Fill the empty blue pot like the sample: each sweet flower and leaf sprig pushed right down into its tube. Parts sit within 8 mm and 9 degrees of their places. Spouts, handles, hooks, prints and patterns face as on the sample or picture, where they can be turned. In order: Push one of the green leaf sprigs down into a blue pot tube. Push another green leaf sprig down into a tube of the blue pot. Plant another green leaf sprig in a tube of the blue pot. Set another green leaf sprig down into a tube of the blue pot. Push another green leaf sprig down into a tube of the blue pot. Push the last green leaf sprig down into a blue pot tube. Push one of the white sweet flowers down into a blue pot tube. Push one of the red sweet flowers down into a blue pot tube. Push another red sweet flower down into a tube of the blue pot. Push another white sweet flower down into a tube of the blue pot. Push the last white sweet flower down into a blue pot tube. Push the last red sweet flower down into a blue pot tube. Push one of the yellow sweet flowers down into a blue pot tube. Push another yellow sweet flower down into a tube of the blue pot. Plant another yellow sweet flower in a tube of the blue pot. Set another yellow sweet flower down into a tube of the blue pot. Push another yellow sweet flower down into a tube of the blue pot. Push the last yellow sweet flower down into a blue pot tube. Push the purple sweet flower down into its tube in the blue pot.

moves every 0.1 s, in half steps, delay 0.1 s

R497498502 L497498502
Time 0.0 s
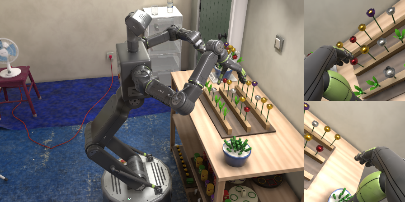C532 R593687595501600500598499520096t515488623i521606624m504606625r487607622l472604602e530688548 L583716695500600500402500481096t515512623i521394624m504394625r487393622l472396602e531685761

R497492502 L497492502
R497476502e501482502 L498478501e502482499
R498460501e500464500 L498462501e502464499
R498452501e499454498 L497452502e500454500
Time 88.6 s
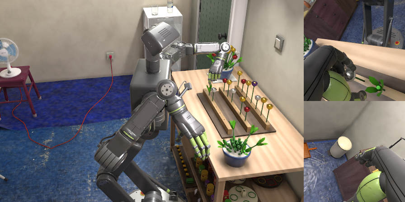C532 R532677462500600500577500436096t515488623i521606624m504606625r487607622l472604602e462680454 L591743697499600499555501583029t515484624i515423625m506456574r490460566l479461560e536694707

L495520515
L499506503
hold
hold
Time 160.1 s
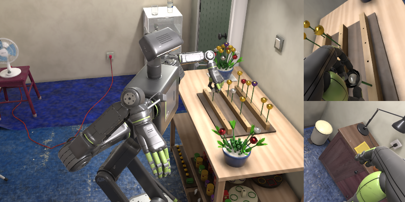C532 R501677443500600500557500418096t515488623i521606624m504606625r487607622l472604602e432680454 L594753684500600500454500589021t517478606i517428608m506457574r490460566l478460559e513706691

Li500504500
Lt500499500
Lt500502499m500500499
Lt500500499i501502499m500500497r500500497l501500498
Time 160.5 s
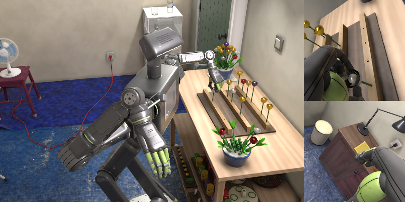C532 R501677443500600500557500418096t515488623i521606624m504606625r487607622l472604602e432680454 L594753684500600500454500589019t517478606i517431608m506457574r490460566l478460559e513706691

hold
Lt500497500i500503499m500500497r500500497l501500497
Lt500497500m500500497r500500497
Lm500500497l500500498
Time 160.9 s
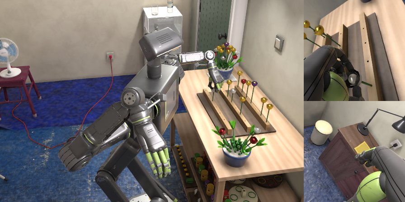C532 R501677443500600500557500418096t515488623i521606624m504606625r487607622l472604602e432680454 L594753684500600500454500589017t517477606i517432607m506456570r491460562l479460556e513706691

L502496499t500498500i500504500m500500497r499499498l500500498
L502490499m500500497r499499498
L502482499t500498499m500499498l500499498
L501464497r500499499e500500500
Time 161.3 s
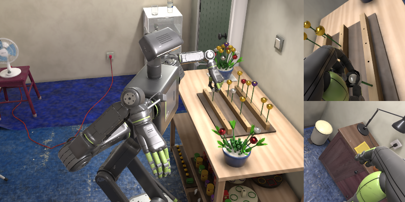C532 R501677443500600500557500418096t515488623i521606624m504606625r487607622l472604602e432680454 L594751684500600500454500589016t517476606i517433608m506456567r490459560l479460554e513705692

L502444496t500499499
L502420492500504500500i500502499m500500501r500500501l500500501
L498404482499508498500t500501500m500501502
L497410464495520496500i500501499m500501503r500500502l501501502
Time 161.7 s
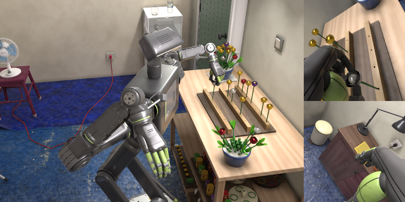C532 R501677443500600500557500418096t515488623i521606624m504606625r487607622l472604602e432680454 L594738682501600500456500590016t517475606i517433608m506456567r490459560l478459554e514703692

L495428447492530495500r500500502l501501502e524494504
L493444436492536495500t500498499i500502499e523498502
L492454434491536494500r500500499l500499500e520498502
L492462430493536493500t500497499i500503499m500500498l500499498e520496502
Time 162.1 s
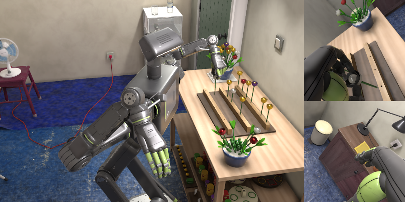C532 R501677443500600500557500418096t515488623i521606624m504606625r487607622l472604602e432680454 L592723671504600495477506597016t517476606i517434607m506457569r490459562l479460556e518701693

L493466427493536493500e524498501
L492470425493536493500m500499498r500500499e529496501
L493474424492536491500t500500501e529494501
L495478423494536490500m500500501e529494501
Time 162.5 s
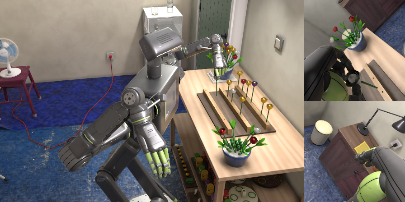C532 R501677443500600500557500418096t515488623i521606624m504606625r487607622l472604602e432680454 L589715653509599487509512599014t517474606i517434607m506456567r490459560l478460554e525700693

L494482422494536490500t500501500i500502500r500500501l501501501
L492486423494536490500i500501500m500500502r500500502l501501502
L494486422495534489500m500500502r500500503
L494490422494534487500m500500503l500500502
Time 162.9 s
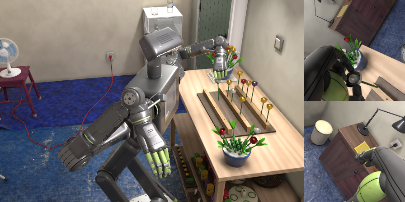C532 R501677443500600500557500418096t515488623i521606624m504606625r487607622l472604602e432680454 L588712635513597481536513592015t517476606i517434608m506456569r490459562l479461556e533697694

L494492422494536487500
L494496422496536486500t500501500m500500502r500501501l500500501
L496500420496534486500r500501501l500500501
L497502422496534486500m500500501
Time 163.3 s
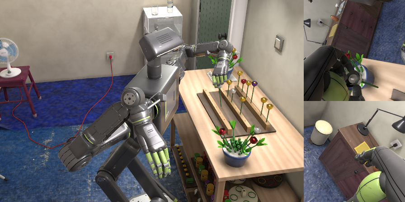C532 R501677443500600500557500418096t515488623i521606624m504606625r487607622l472604602e432680454 L586711620517595475558510580016t517476606i517434608m506456572r490459563l479460557e540692693

L497506422498534485500t500499500
L498510421497534483500t500497500i500502500m500500499
L499516423497532483500m500500498r500499499l501500499
L500522425498532482500r500499498l501500498
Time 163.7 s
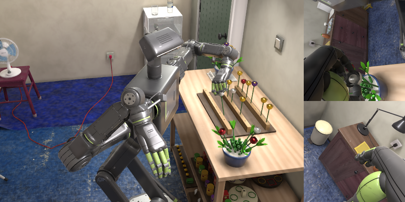C532 R502677443500600500557500418096t515488623i521606624m504606625r487607622l472604602e432680454 L586713602521593469578504562015t517475607i517434608m506456572r490460564l478460558e554684689

L503532428498532482500t500499499
L508548434499530484500t500500499e564466458
L513562440499524487500r500500501l500500501e560472453
L515558460499514491500m500500501
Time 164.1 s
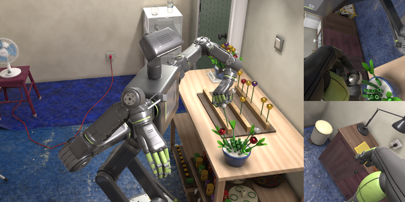C532 R502677443500600500557500418096t515488623i521606624m504606625r487607622l472604602e432680454 L587723585524590463591492541015t517475606i517434608m506456570r490459562l479460556e572674678

L512546478i500501499
L506524491499500498500m500500502r500500501l500500501
hold
Lt500501500
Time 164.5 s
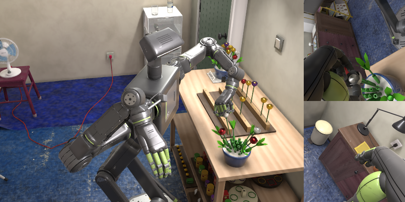C532 R502677443500600500557500418096t515488623i521606624m504606625r487607622l472604602e432680454 L589730581525589463592490539015t517475606i517434608m506456572r490459564l479460558e576675675

L501498502r500500501
Ll500500501
L501502497496502500500m500500501
L501502494491504501500t500499500
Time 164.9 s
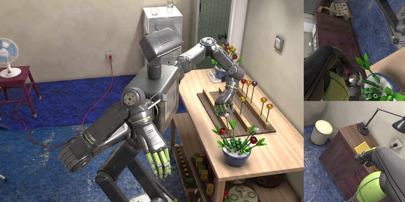C532 R502677443500600500557500418096t515488623i521606624m504606625r487607622l472604602e432680454 L589730581525589462592491539016t517476606i517434608m506456572r490459564l479460558e576675675

L500502496t500498500i500502500m500500499r500500499l500500499
L501502497496500500500
L502504499498500501500t500499500
L503506498
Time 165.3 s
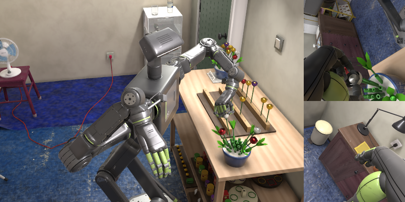C532 R502677443500600500557500418096t515488623i521606624m504606625r487607622l472604602e432680454 L589731580524587458592493538015t517475606i517434608m506457572r491459564l478460558e576676675

L502508496
L502508496i500501499
L502504499t500501500m500500501
L501502502r500500501l501500501
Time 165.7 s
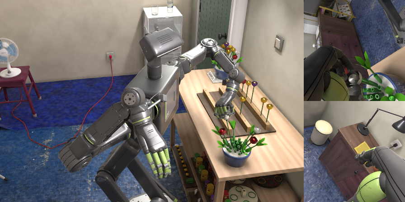C532 R502677443500600500557500418096t515488623i521606624m504606625r487607622l472604602e432680454 L590732579524588458592493538014t517475606i517435608m506457572r491459564l478460558e577676675

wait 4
Lm500500501
L499498503
hold
hold
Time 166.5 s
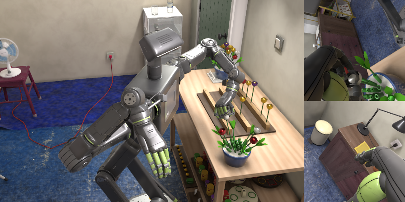C532 R502677443500600500557500418096t515488623i521606624m504606625r487607622l472604602e432680454 L589733579524588458592493538016t517476607i517435608m506457573r491459565l479460559e577676675

L500500500
hold
L500502500t500497499i500502500m500500499
L502506499m500500498r499500498l500500498
L504512495m500500497r499500497
L506520491t500498500i501503499m500500497l500500498
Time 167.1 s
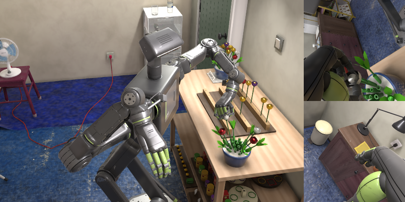C532 R502677443500600500557500418096t515488623i521606624m504606625r487607622l472604602e432680454 L590734579524588458592493538013t517474606i517435608m506457571r490459564l479460558e577676674

L506524491l500500498
L508524490m500500499r500499499
L508524490
L508526490
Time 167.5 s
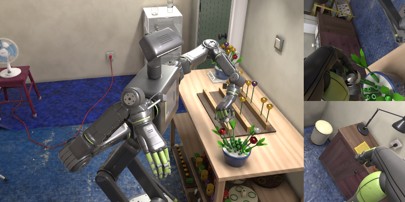C532 R501677443500600500557500418096t515488623i521606624m504606625r487607622l472604602e432680454 L591737577524588458592493538012t517473607i518436608m506456568r490459562l478460555e579677672

L507520493
L505510497
hold
hold
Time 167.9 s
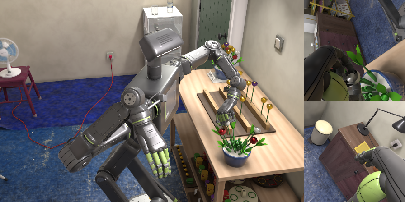C532 R502677443500600500557500418096t515488623i521606624m504606625r487607622l472604602e432680454 L592741576524587458592493538012t517473607i518436608m506456568r490459561l478460555e581678671

L501502502
L501500502i500501500
L499498503t500501500i500499500
Lt500504500i500497500
L499496503t499506501i499495499
L499492506t498510500i498487499m500500503r500500502l500500502
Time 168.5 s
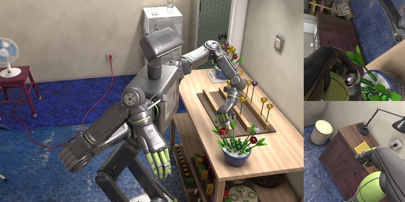C532 R502677443500600500557500418096t515488623i521606624m504606625r487607622l472604602e432680454 L592741576524588458592493538016t517476607i518433608m506456568r490459561l478460555e581678671

L494474513t498507500i498490500m500500504r500501503l500501502e487488510
L490454525t499503499i499494500m500500504r500501503l501501503
L499452555500494504500m500500503r500500502l501500502
L512460584504486510500r500500502
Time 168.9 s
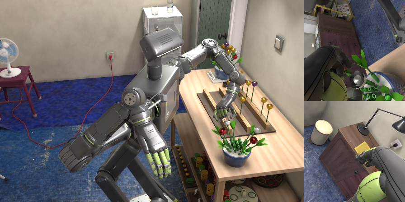C532 R502677443500600500557500418096t515488623i521606624m504606625r487607622l472604602e432680454 L590734580524588458592493538029t516483607i516423607m506457573r490460564l479461558e578676674

L523472598507480515500l500500501
L530484602509476518500l500500501
L533492602509474518500
L535496603509474518500
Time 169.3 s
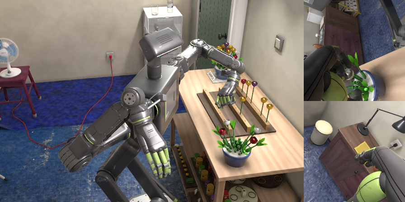C532 R502677443500600500557500418096t515488623i521606624m504606625r487607622l472604602e432680454 L596729605519592466584502555028t516483606i516423607m506457574r490460566l479461559e560682686

L537500602511474517500
L537504602511472517500
L537506602512472516500
L539508601511472514500
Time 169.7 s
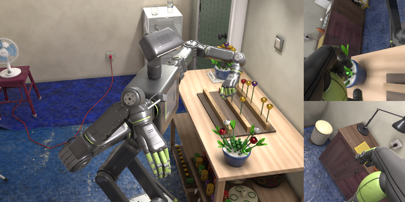C532 R502677443500600500557500418096t515488623i521606624m504606625r487607622l472604602e432680454 L603729627513596476570508571028t516483606i516423607m506457574r490460566l479461560e553685690

L540512600513472513500
L538514599513472513500
L538516599513472513500
L539518598514472510500
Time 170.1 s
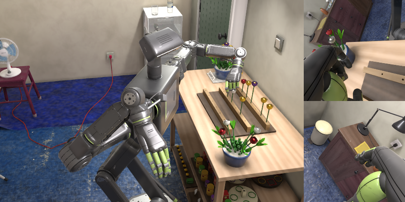C532 R502677443500600500557500418096t515488623i521606624m504606625r487607622l472604602e432680454 L610732647508598484555509583028t516483606i516423607m506457574r490460566l479461560e552685690

L541522597515472509500
L538526596515472509500
L537534590512474509500
L533540583512478509500
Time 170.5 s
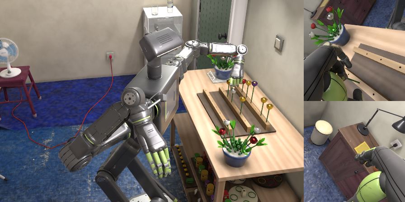C532 R502677443500600500557500418096t515488623i521606624m504606625r487607622l472604602e432680454 L619738671502600495534504594028t516483606i516423607m506457574r490460566l479461560e558684688

L525542560510486505500e538492481
Re497496507 L516540533507494500500e528492485
L508524514
hold
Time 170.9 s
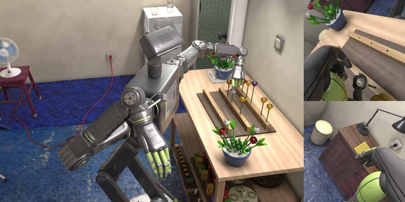C532 R502677443500600500557500418096t515488623i521606624m504606625r487607622l472604602e432680455 L623746680500600500527500596028t516483606i516423607m506457574r490460566l479461560e564683684

hold
hold
hold
L499498498500498500500
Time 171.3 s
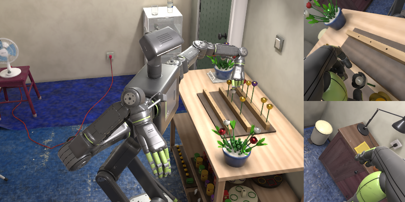C532 R502677443500600500557500418096t515488623i521606624m504606625r487607622l472604602e432680455 L623746680500600500527500596028t516483606i516423607m506457574r490460566l479461560e564683684

L501506497
L503520493500500500500
L502530492
L500532496
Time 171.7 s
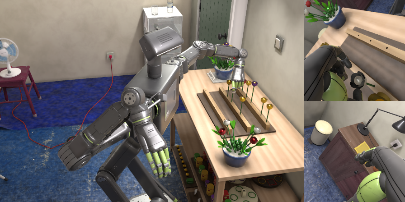C532 R502677443500600500557500418096t515488623i521606624m504606625r487607622l472604602e432680455 L623749680500600500527500596028t516483606i516423607m506457574r490460566l479461560e565683684

L501524497
hold
hold
hold
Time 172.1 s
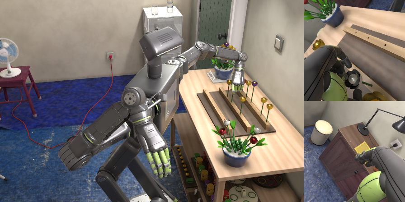C532 R502677443500600500557500418096t515488623i521606624m504606625r487607622l472604602e432680455 L623754679500600500527500596028t516483606i516423607m506457574r490460566l479461560e566684683

hold
hold
L499498498
hold
hold
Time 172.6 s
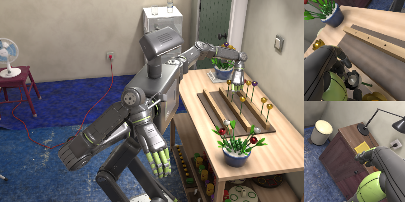C532 R502677443500600500557500418096t515488623i521606624m504606625r487607622l472604602e432680455 L623754679500600500527500596028t516483606i516423607m506457574r490460566l479461560e566684683

Lt501495500i501506500
Li501510500
Li501505500
Li500504500
Lt500499500
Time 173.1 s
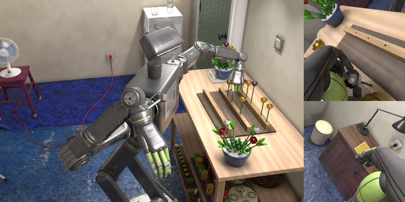C532 R502677443500600500557500418096t515488623i521606624m504606625r487607622l472604602e432680455 L623753679500600500527500596020t517478606i517430607m506457574r490460566l479461560e566684683

Lt500499500
Lt500500499
Lt500498499i500503499m500500498r500500498l500500499
Lm500500497r500500497l501500497
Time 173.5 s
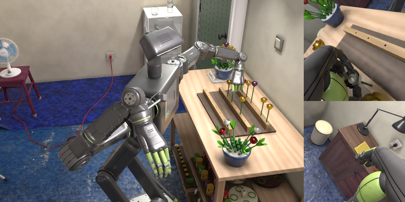C532 R502677443500600500557500418096t515488623i521606624m504606625r487607622l472604602e432680455 L623753679500600500527500596019t516478606i517431608m506457574r490460566l479461560e566684683

Lt500497500m500500497
Li500503500m500500497r500500497l501500497
L501496497i501504499m500500497r500500497
L501494497t501497499m500500497l500499498
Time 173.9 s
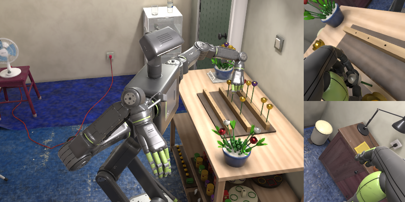C532 R502677443500600500557500418096t515488623i521606624m504606625r487607622l472604602e432680455 L623753679500600500527500596017t516476606i517432608m506456570r490460562l479461556e566684683

L499490498m500500497r500499498
L499484498
L500466500
L500444500
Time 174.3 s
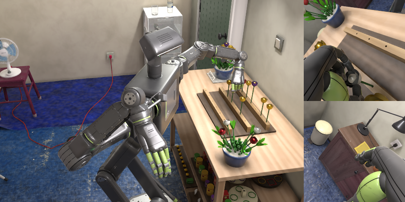C532 R502677443500600500557500418096t515488623i521606624m504606625r487607622l472604602e432680455 L623752679500600500527500596015t517475606i518433607m506456567r490459560l479460554e565684684

L501420497
L500402493
L494402475504500500500t500499500l500499499
L488412451506500499500m500500501
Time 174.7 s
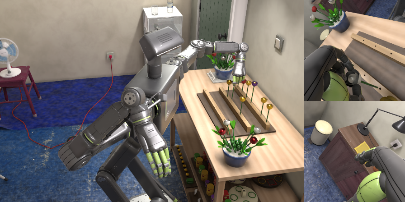C532 R502677443500600500557500418096t515488623i521606624m504606625r487607622l472604602e432680455 L623735679501600500527500596015t517475606i518433607m507456566r490459560l479460554e562682685

L484430428508500497500i500502500l501500500
L479444412507502496500t499500500m500500502r500500501l500501501
L477458402507502496500t500501500i500501500m500500502r500500502l500501502
L476466397507500496500m500500502
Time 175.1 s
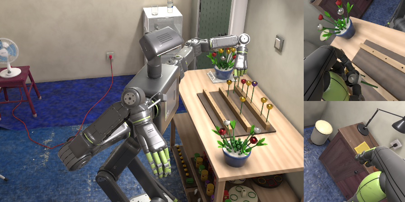C532 R502677443500600500557500418096t515488623i521606624m504606625r487607622l472604602e432680455 L620719665503600506527494596014t517475606i518434608m506456567r490459560l479460554e556682688

L475472395508500497500m500500502r500500502l501500502
L475476395506500499500m500500502
L475480395505502497500m500500502r500501502l500500502
L475482395507502496500
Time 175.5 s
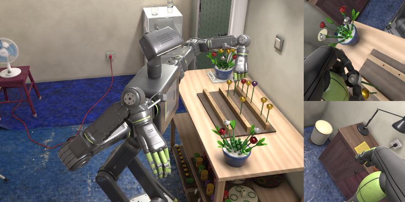C532 R502677443500600500557500418096t515488623i521606624m504606625r487607622l472604602e432680455 L614713643506599512527486595016t517476606i518434608m506457570r490459562l479460556e557681688

L475486395507500496500
L476486393507500496500e538472474
L475488395507502496500e546462467
L475490395507502496500
